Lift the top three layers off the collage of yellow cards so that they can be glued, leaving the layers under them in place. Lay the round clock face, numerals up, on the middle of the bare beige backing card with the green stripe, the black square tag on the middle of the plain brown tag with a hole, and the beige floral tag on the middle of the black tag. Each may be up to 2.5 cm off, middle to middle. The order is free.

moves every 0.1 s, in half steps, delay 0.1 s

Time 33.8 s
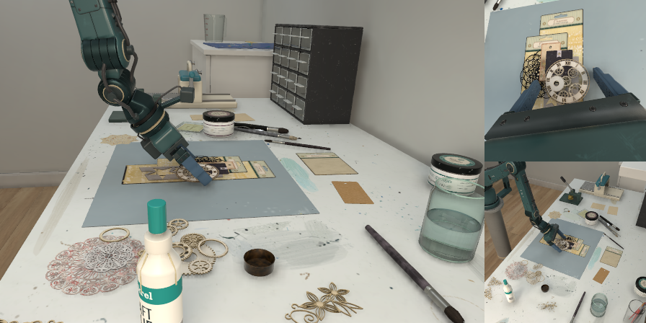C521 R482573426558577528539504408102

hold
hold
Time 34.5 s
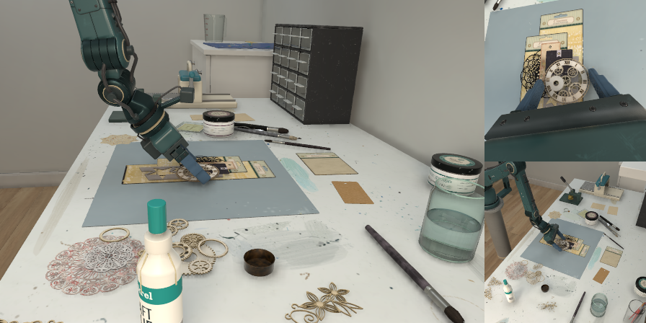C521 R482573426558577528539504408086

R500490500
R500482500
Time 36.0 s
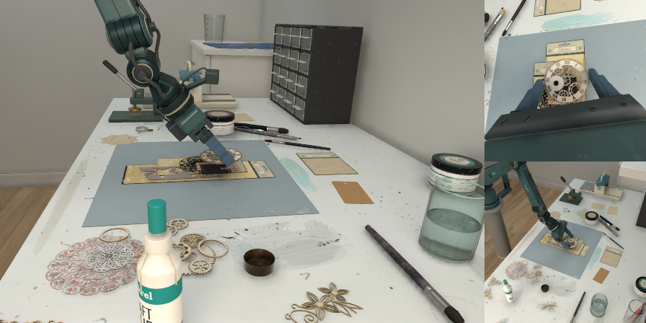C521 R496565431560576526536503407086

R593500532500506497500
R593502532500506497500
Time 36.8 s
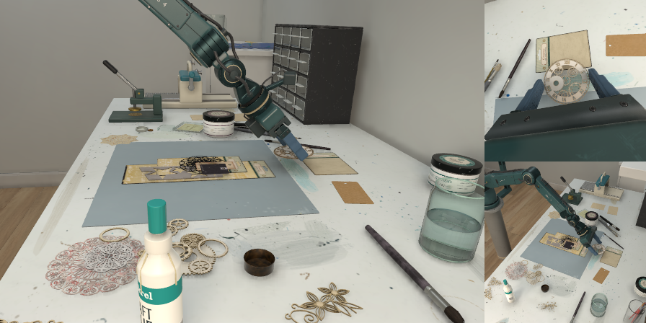C521 R535566445565574519527501404086

R562516523500504497500
R553518519500504497500
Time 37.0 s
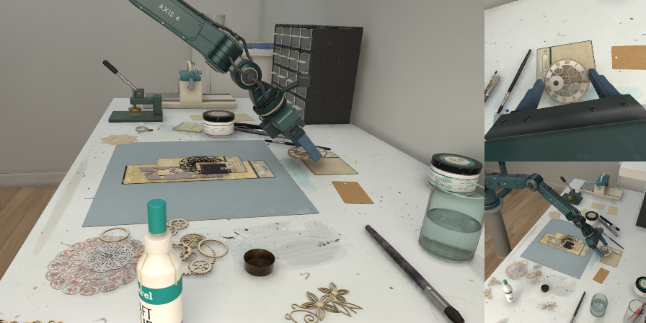C521 R543568447565574518526501403086

R541520515500504497500
R527518510
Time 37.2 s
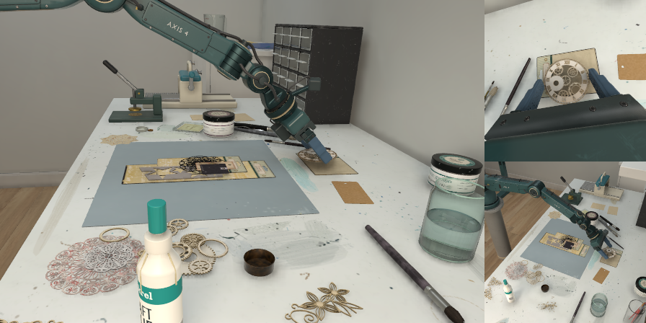C521 R549570450566573517524500403086

R515516506
R507510500
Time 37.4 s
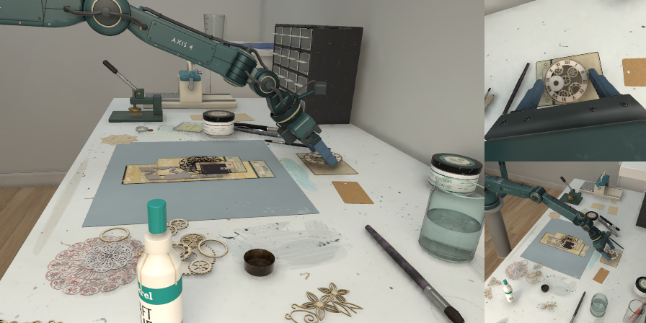C521 R552572451567573516523500403086

hold
hold
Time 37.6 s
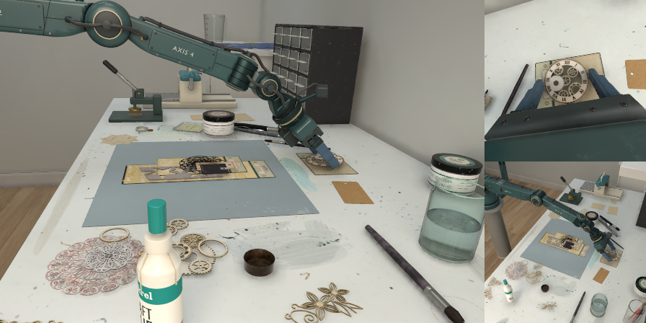C521 R553573451567573516523500403086

hold
R500500500500500500514
hold
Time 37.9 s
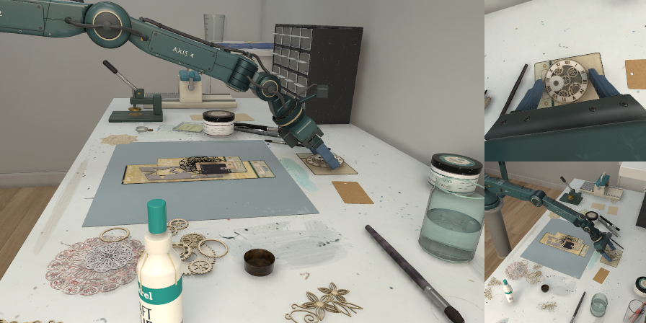C521 R553573451567573516523500403086

hold
hold
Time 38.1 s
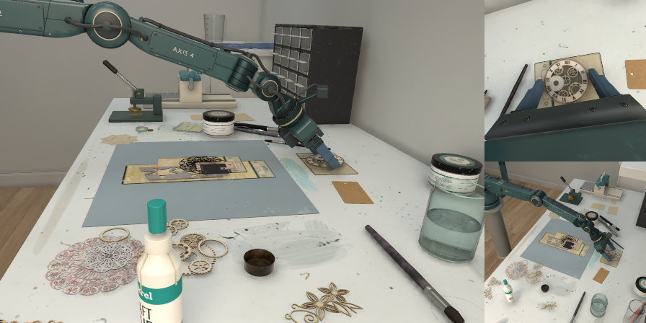C521 R553573451567573516523500403090

hold
hold
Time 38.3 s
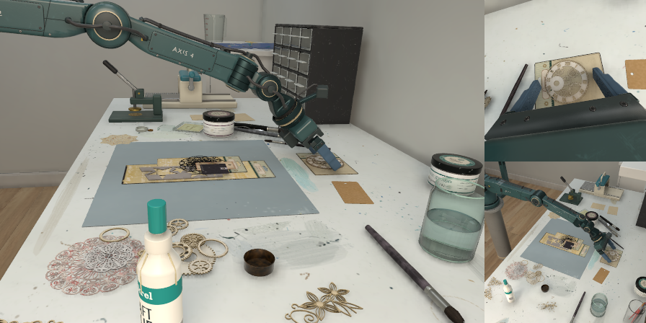C521 R553573451567573516523500403100

R497488500500498500500
R492476497500494500500
R479468492500484500500
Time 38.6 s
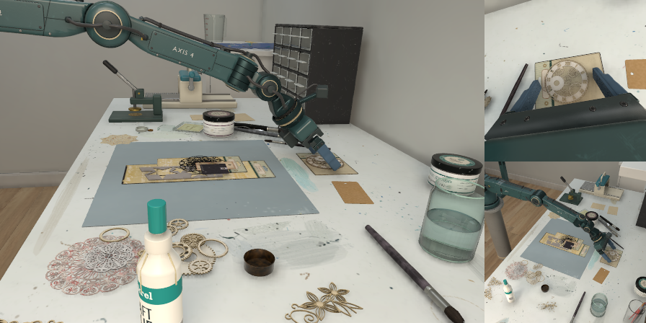C521 R553573451567573516524500403100

R465472487500474500463
R455474484500468500500
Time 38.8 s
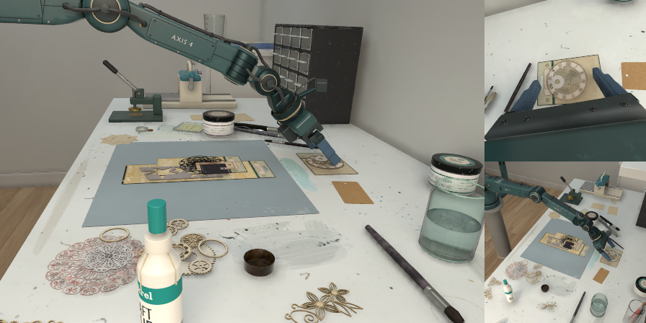C521 R551569450566573520529500404100

R450482484500464503500
R448486483500464503500
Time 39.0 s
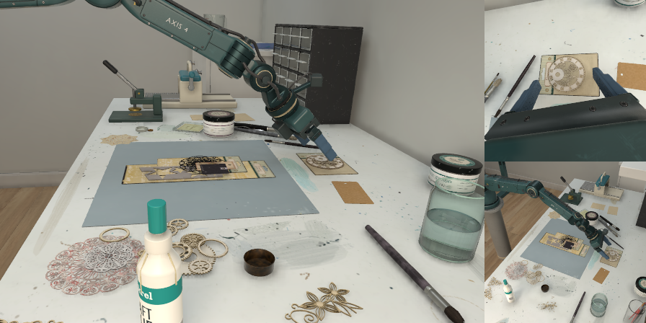C521 R546566448563572527539500408092

R450490481499464502500
R450492484499464502500
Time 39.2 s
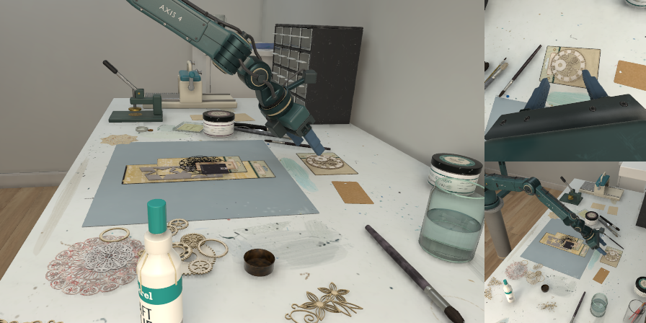C521 R540565447559573535551500414063

R450494484500462503500
R450496484502464501500
